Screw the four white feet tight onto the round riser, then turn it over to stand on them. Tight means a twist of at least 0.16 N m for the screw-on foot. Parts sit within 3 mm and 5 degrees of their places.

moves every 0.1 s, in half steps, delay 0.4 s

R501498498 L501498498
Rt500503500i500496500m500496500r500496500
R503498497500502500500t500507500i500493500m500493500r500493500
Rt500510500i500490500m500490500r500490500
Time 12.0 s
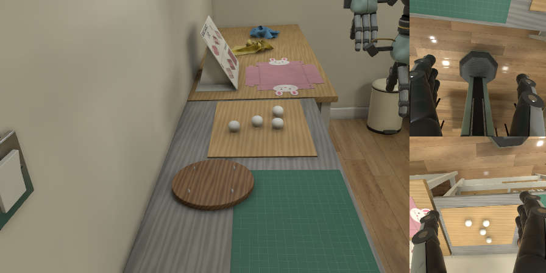C527 R619582559501600499491499400126t500425645i523574647m500574647r477574647e694496571 L606590456500600500509500600126t500576645i523426647m500426647r477426647e640503390

Rt500510500i500490500m500490500r500490500
Rt500509499i500490499m500490499r500490499
Rt500507499i500490499m500490499r500490499
Rt500506500i500489500m500489500r500489500
Rt500506500i500489500m500489500r500489500
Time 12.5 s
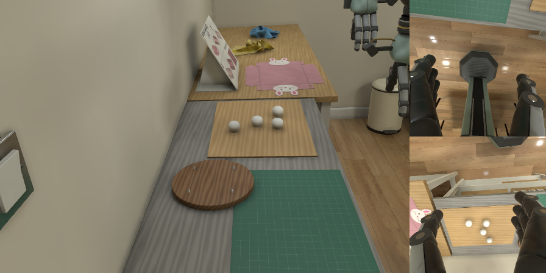C527 R619582558501600499490499401114t500433646i523565647m500565647r477565647e694496572 L606589456500600500509500600126t500576645i523426647m500426647r477426647e640503390

Rt500508500i500489500m500489500r500489500
R503496497t500509500i500489500m500489500r500489500
Rt500509500i500488500m500488500r500488500
Rt500509500i500495500m500495500r500495500
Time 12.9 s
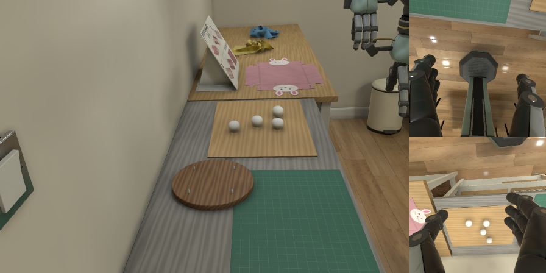C527 R619582558501600499490499401093t500441645i523552647m500552647r477552647e694496572 L606589456500600500509500600126t500576645i523426647m500426647r477426647e640503390

Rt500510500i500495500m500495500r500495500
Rt500510500
Rt500510500
Rt500505500i500495500m500495500r500495500 B502501500
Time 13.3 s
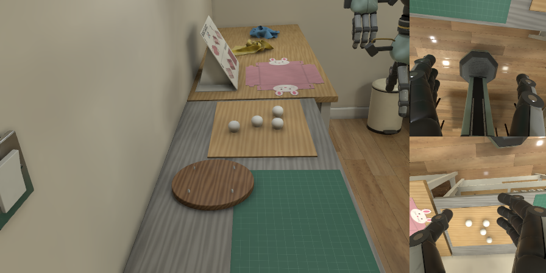C527 R619582558501600499490499401071t500449645i523538647m500538647r477538647e694496571 L606589456500600500509500600126t500576645i523426647m500426647r477426647e640503390

Rt500500499i500499500m500499500r500499500 B509505499
R501498496t500502500 L501500498 B520511499
Rt500503500 B530516498
Rt500503500 B539521498
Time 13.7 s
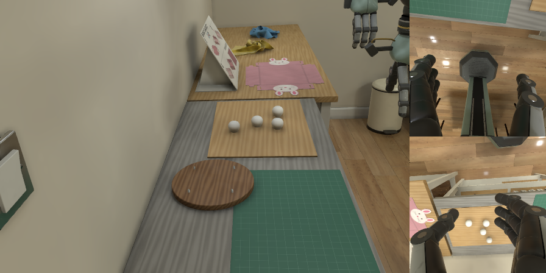C527 R619582558501600499490499401058t500460645i523536647m500536647r477536647e694496571 L606589456500600500509500600126t500576645i523426647m500426647r477426647e640503390

B546525498
B551528498
B553528497
B553528497
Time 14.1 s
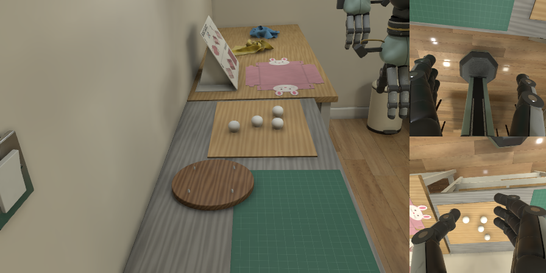C527 R613582556501600499489499401055t500462645i523534647m500534647r477534647e686496568 L599589453500600500509500600126t500576645i523426647m500426647r477426647e632503387

B552528497
B548526497
B542523498
B533518498
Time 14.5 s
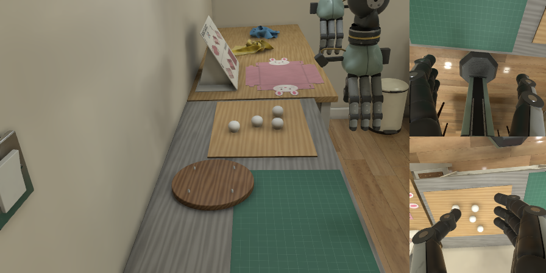C527 R587582545501600499489499401054t500463645i523535647m500535647r477535647e665496559 L572590443500600500510500600126t500576645i523426647m500426647r477426647e609503378

B526514499
B515508499
hold
hold
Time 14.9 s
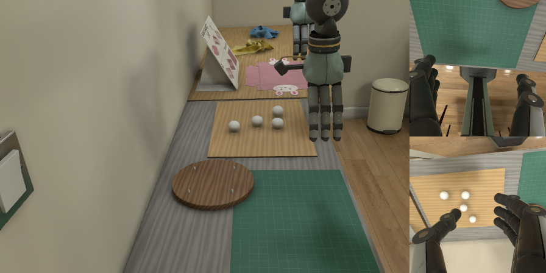C527 R567582537501600499488499401054t500463645i523535647m500535647r477535647e644496551 L551590435501600500510500599126t500576645i523426647m500426647r477426647e587503370

B500500500
R502492499e491494497 L502492499e497496505
R494480495e491480497 L494482495e497482503
R496462495e493464496 L496464495e499466502
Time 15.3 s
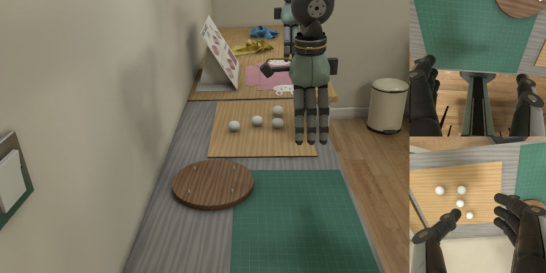C527 R562582536501600499488499401054t500463645i523535647m500535647r477535647e637496548 L546590433500600500511500599126t500576645i523426647m500426647r477426647e579503367

R503450497e496456495 L503452497e501458502
R506446498e496454495 L506446498e501456504
R504450499e494456495 L506450498e501456504
R501462498e492462500 L502462499e497462503
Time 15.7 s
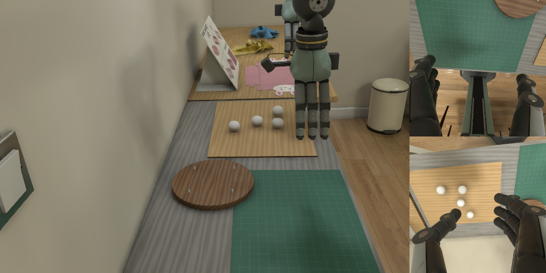C527 R562579536501600499488499401054t500463645i523535647m500535647r477535647e637494547 L546586434500600500511500599126t500576645i523426647m500426647r477426647e579501367

R501480498e490474503 L499482498e492476502
hold
hold
hold
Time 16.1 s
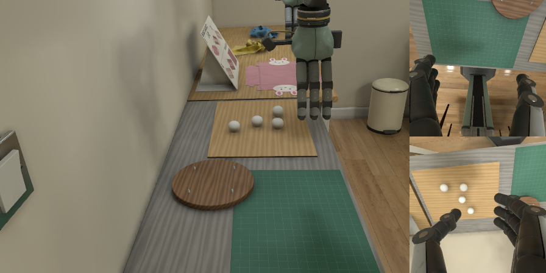C527 R562569536501600499488499401054t500463645i523535647m500535647r477535647e637484547 L546577434500600500511500599126t500576645i523426647m500426647r477426647e580491367

hold
hold
R502498499
R501496504 L501498498
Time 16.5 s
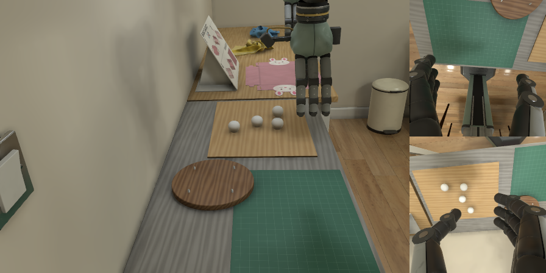C527 R562567536501600499488499401054t500463645i523535647m500535647r477535647e636481547 L546575434500600500511500599126t500576645i523426647m500426647r477426647e579488367

R504494513501500502500
R507490523499500504500
R510490533500500506500
R511488543500500508500
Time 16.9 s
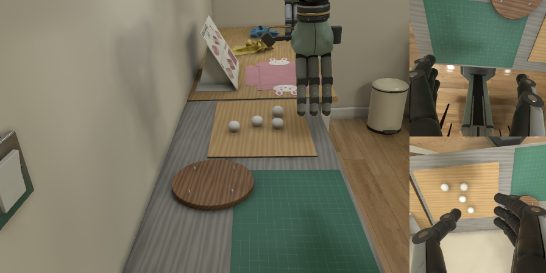C527 R562567536501600499488499401054t500463645i523535647m500535647r477535647e637481547 L546575434500600500511500599126t500576645i523426647m500426647r477426647e579488367

R514488552500500508500
R518488557500500508500e531506513
R522490564500498508500e538508515
R525492570499498511500e542514521
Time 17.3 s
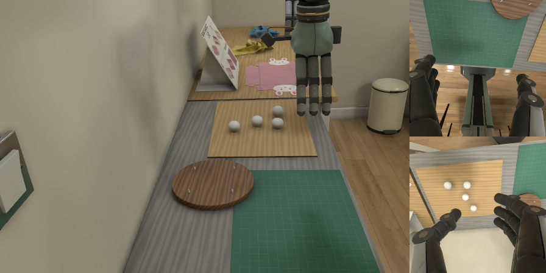C527 R563566541498600499488499401054t500463645i523535647m500535647r477535647e640482549 L546575434500600500511500599126t500576645i523426647m500426647r477426647e579488367

R531496574499498511500
R536502577499496511500
R541510579499494511500
R544518576499494511500
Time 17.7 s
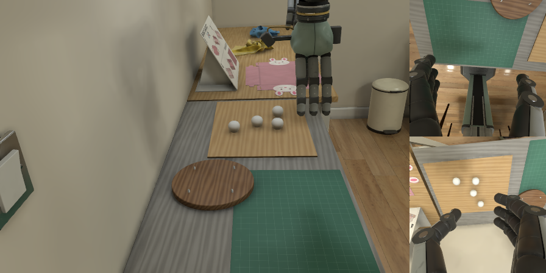C527 R566564554492600498488497401054t500463645i523535647m500535647r477535647e649484553 L546575434500600500511500599126t500576645i523426647m500426647r477426647e579488367

R548528573499492509500
R548536567499490509500
R547548563497488509500e541556531
R541558552496486507500e533564532
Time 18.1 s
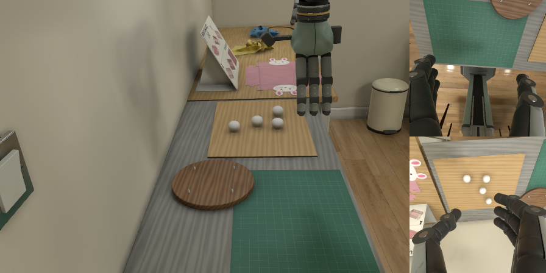C527 R574566573482598496493494400054t500463645i523535647m500535647r477535647e660490560 L546575434500600500511500599126t500576645i523426647m500426647r477426647e579488367

R539570545498482507500e526570532
R531576532498478507500e523572528
R525584522498474507500e513574528
R517586509497472505500e503572524
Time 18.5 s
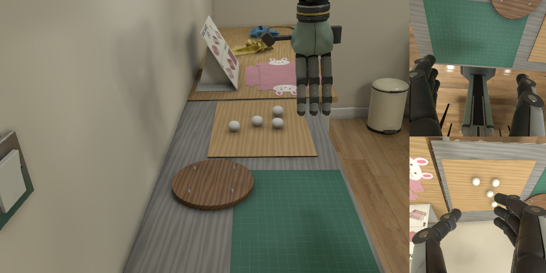C527 R584575588476597491502491400054t500463645i523535647m500535647r477535647e671501566 L546574434500600500511500599126t500576645i523426647m500426647r477426647e579488367

R508592498497468505500e495578525
R498590488499466504500e484574522
R490588480501462504500e477572520
R483584472502458506500e467568516
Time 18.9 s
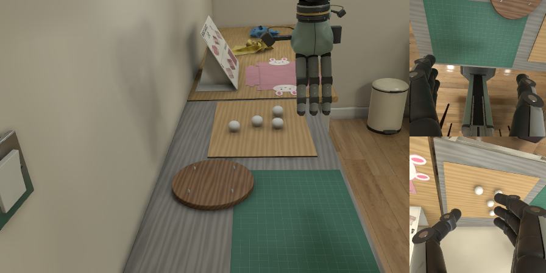C527 R589590594473595485517489402054t500463645i523535647m500535647r477535647e677516572 L546574434500600500511500599126t500576645i523426647m500426647r477426647e579488367

R475576468504456505500e460558514
R472570465506456505500e451552511
R467562462506454505500e446544508
R465552462507452504500e443538505
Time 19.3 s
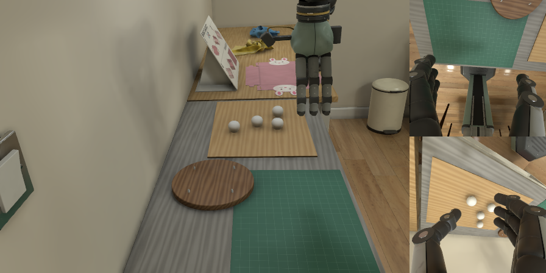C527 R588613591475594476546489412054t500463645i523535647m500535647r477535647e674532577 L546574434500600500511500599126t500576645i523426647m500426647r477426647e579488367

R467544466511452503500e444532502
R465536469512452505500e441522499 Le499500504
R465526475512454505500e443512499
R463518480516452504500e439502498
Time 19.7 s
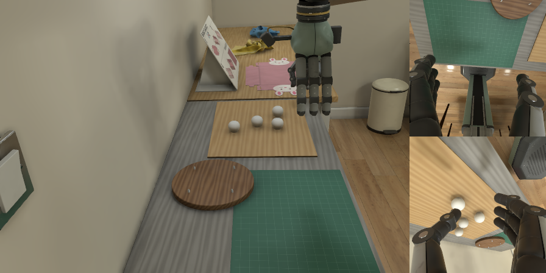C527 R582628584481594471574494433054t500463645i523535647m500535647r477535647e665543579 L546574434500600500511500599126t500576645i523426647m500426647r477426647e579488367

R466514483517454501500e438500494
R470506490517456501500e447496491
R474500496515460502500e452488494
R475494501515464502500e456484493
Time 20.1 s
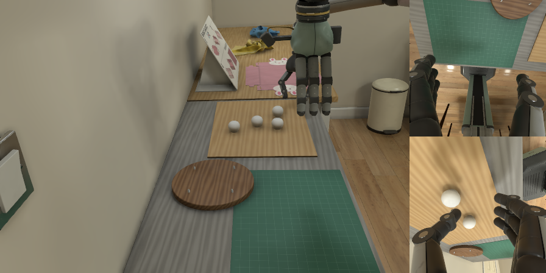C527 R574636578489596473593501463054t500463645i523535647m500535647r477535647e654548579 L546574434500600500511500599126t500576645i523426647m500426647r477426647e579488367

R476490505516466499500e453484491
R481488508516470499500e462484491
R482486510515472500500e468482491
R486486509512476498500e470484492
